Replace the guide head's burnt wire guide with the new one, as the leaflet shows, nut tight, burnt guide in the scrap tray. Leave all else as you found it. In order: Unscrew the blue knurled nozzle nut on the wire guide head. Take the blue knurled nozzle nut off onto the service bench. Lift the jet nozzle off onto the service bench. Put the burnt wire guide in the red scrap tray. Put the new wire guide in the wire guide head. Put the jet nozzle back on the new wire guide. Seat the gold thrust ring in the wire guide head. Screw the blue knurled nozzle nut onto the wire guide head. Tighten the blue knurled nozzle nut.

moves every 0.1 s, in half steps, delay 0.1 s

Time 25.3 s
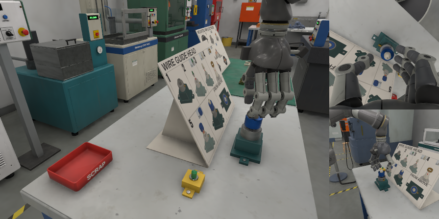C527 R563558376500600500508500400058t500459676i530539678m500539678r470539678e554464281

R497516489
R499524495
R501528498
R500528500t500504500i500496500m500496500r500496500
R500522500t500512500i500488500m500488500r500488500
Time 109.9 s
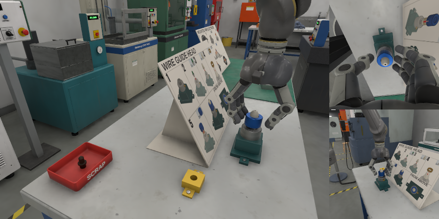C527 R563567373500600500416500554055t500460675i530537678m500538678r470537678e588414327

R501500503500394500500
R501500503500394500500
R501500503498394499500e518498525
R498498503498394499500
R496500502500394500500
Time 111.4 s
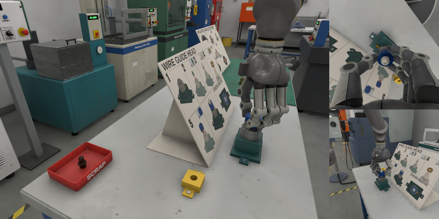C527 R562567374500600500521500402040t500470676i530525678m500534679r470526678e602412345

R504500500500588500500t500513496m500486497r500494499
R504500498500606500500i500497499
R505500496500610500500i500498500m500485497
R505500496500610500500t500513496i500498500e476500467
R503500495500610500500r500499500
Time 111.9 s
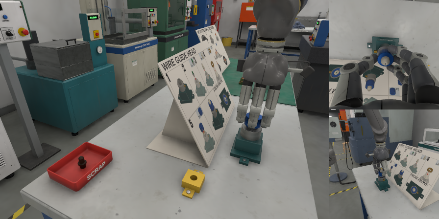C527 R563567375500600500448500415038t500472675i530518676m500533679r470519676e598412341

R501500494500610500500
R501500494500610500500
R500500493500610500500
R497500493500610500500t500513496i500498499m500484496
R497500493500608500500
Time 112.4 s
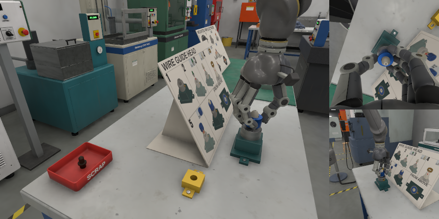C527 R564567374500600500400500503038t500472675i530517676m500533679r470518676e592413332

R496500495500608500500
R493500496500610500500
R493500496500610500500e465518453
R492500498500610500500
R492500498500610500500
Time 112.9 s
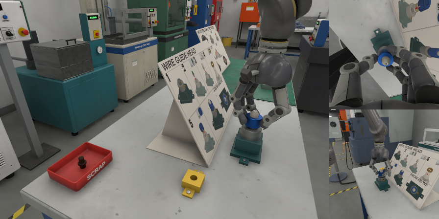C527 R563567373500600500452500588038t500472675i530517676m500533679r470518676e585416322

R493500500500608500500
R493500500500608500500
R492500502500610500500
R493500503500610500500
R495500504502608501500
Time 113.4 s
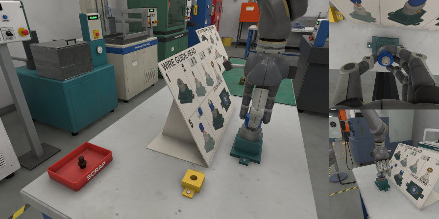C527 R562567373501600500551500586038t500472675i530517676m500534679r470518676e575423310

R497500505502608501500
R497500505500610500500
R499500506500610500500
R500500504502610501500
R501500505502610501500
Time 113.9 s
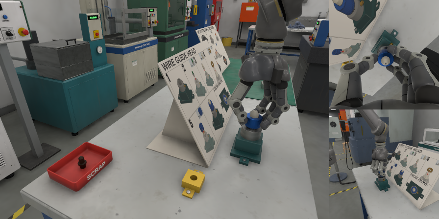C527 R562567373501600500600499500038t500472675i530517676m500534679r470518676e565435297

R502500504500610500500
R502500504500610500500
R503500502500608500500
R504500500502610501500i500500501
R504500500502610501500
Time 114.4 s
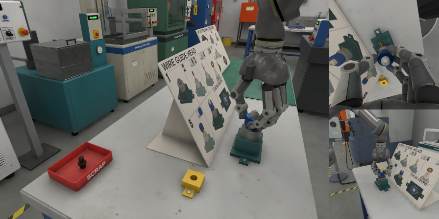C527 R562567374500600500550500413038t500472675i530517676m500533679r470518676e557451288

R505500499500602500500t500510497m500488498
R504500498500564500500t500503499i500500499m500496499
R501500498500524500500t500499500m500501500r500501500
R501500498500502500500t500498500i500502499m500502500r500502500
R501500498500486500500t500497500i500504500m500503500r500504500
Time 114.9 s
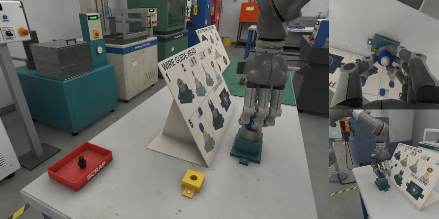C527 R562567375500600500482500402040t500471675i530517676m500534679r470518676e554463282

R498500499500448500500t500496500i500505500m500504500r500505500
R498500499500412500500t500490500i500516502m500507500r500515502
R497500501500396500500t500492500i500516502m500504499r500515502
R497500498500392500500i500513502m500499499
R497498498500392500500r500506500
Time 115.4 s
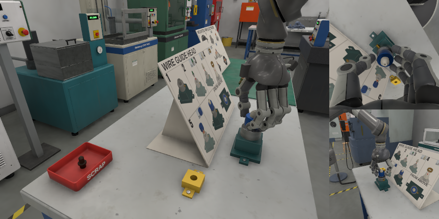C527 R562567374500600500539500408055t500462676i530531677m500541679r470531677e557454286

R498498499500392500500r500503500
R498498496500392500500i500502500
R498498496500394500500
R500500496500394500500
R502500497500392500500
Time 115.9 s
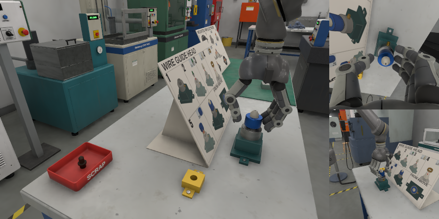C527 R561567374500600500599500487055t500460676i530537678m500538678r470537678e564438295

R502500497500392500500
R502498497500394500500
R501498498500394500500
R503500499500394500500
R503500499500394500500
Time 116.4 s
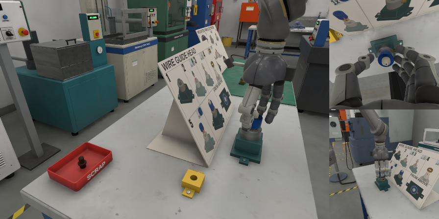C527 R562567373500600500561500579055t500460676i530538678m500538678r470537678e574425308

R504498498500394500500
R505498499500392500500
R504500500500394500500
R502500504500394500500
R502500504500392500500
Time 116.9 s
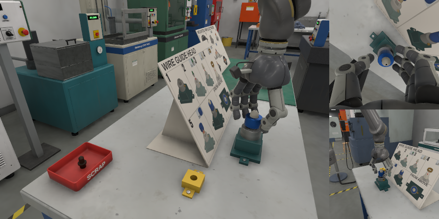C527 R563567373500600500463500593055t500460676i530538678m500538678r470537678e583417320

R502500501500392500500
R502500501498394499500
R502498504498394499500
R501500505500394500500
R500500504500394500500
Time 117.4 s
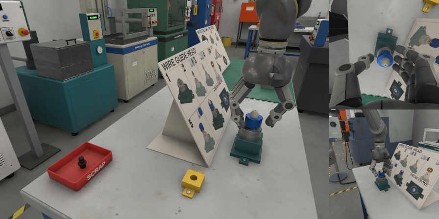C527 R563567373500600500401500515055t500460676i530538678m500538678r470537678e591413331

R499500502500394500500e516496524
R498500503500394500500
R498500503500394500500
R498498503500394500500
R497500501500394500500t500504500i500496500m500496500r500497500
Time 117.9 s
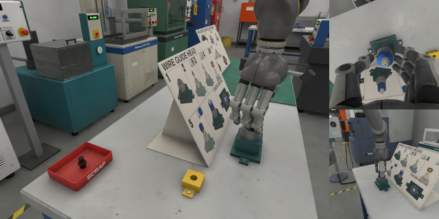C527 R563567374500600500436500423055t500460676i530538678m500538678r470537678e596412339

R496500500500392500500t500511500i500488500m500488500r500489500
R497500501500400500500t500511500m500488500
R499500502500440500500t500511500i500488500m500501500r500489500
R501500503500482500500t500499500i500501500m500498499r500502500
Rt500503498i500501499m500494498r500501499
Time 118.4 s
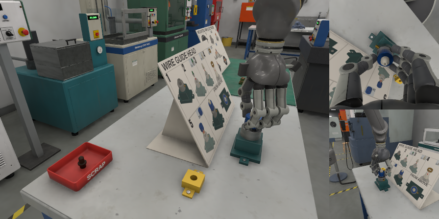C527 R562567374500600500520500402041t500470676i530526678m500534679r470527678e601412345

Rt500508497i500499499m500489498r500499499
R500500500500508500500t500515495i500494498m500488497r500494498
R502500501500546500500t500517494i500493498m500486497r500493498
R503498499500588500500i500494498r500494498
R504498498500606500500t500518494i500494499m500481496r500493499
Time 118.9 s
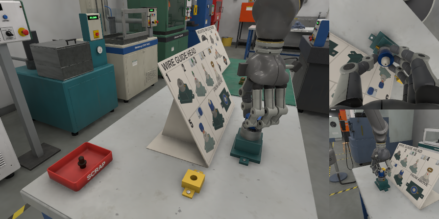C527 R562567375500600500506500400038t500473674i530522676m500534678r470523676e600412345

R505500496500608500500i500495499e479500466
R503498495500608500500t500518494m500480496
R501498494500608500500t500519494i500497500m500478495r500498500
R500500493501608498500t500520493r500498500
R500500493501608498500
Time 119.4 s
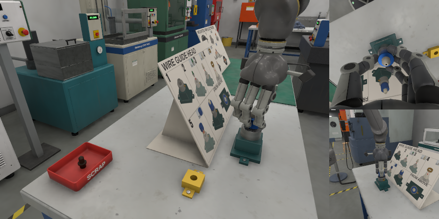C527 R563567375500600499418499443037t500474675i530516675m500534679r470516675e595412338

R497500493500608500500
R497500493500608500500
R494500494501608498500
R493500496501608498500
R493500496500608500500e468514457
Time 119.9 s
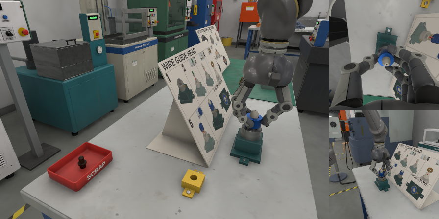C527 R564567373500600500409500542037t500474675i530516675m500534679r470515675e589414329

R492500498500606500500
R491500499500608500500
R493500500500608500500
R492500502500608500500
R493500503500608500500
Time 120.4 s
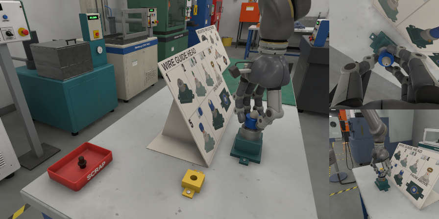C527 R563567372500600500490500599037t500474675i530516675m500535679r470515675e581418317

R493500503500608500500
R494500506500608500500
R496500507500608500500
R498500508500608500500
R500500507500608500500t500519493i500498499m500477494e461554453
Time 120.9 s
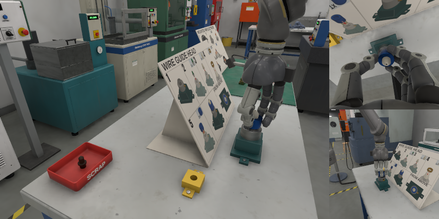C527 R562568373500600500581500559037t500474675i530516675m500535679r470515675e571428304

R500500507500608500500
R501500505500608500500
R502500504500604500500
R502500504500578500500
R503500502500550500500
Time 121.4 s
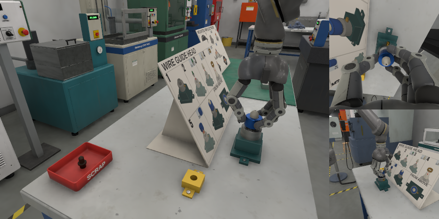C527 R561568374501600500592499462037t500474675i530515675m500535679r470515675e561442293

R504500500501540503500
R503500499502538501500
R503500499500536500500
R503500499500536500500
R503500499500538500500
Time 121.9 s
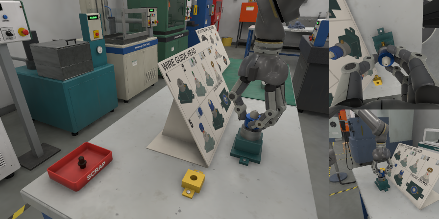C527 R561568375500600500569500428037t500474675i530515675m500535679r470515675e558449289

R503500499500538500500
R503500499500538500500
R503500499500538500500
R502500497500536500500
R502500497502536501500
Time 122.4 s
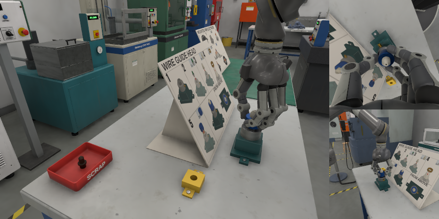C527 R562568375500600500539500408037t500474675i530515675m500535679r470515675e556455287

R502500497502528501500
R502500497500518500500
R501500498500514500500
R501500498500512500500
R500500496500512500500
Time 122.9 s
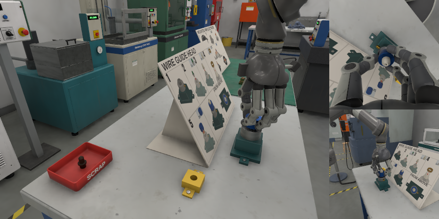C527 R562568375500600500517500401037t500474675i530515675m500535679r470515675e555458285

R500500496500514500500
R500500496500514500500
R500500496500514500500
R501500498500498500500
hold
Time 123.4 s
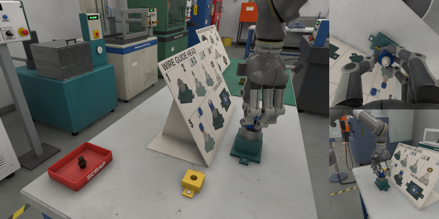C527 R562568375500600500505500400037t500474675i530515675m500535679r470515675e554460284

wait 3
Rt500513496i500499500m500483496
Rt500504499i500499500m500495499
Rt500499500i500501500m500501500r500501500
Rt500498500i500503500m500502500r500503500
Rt500497500i500504500m500503500r500504500
Rt500496500i500506501m500504500r500506501
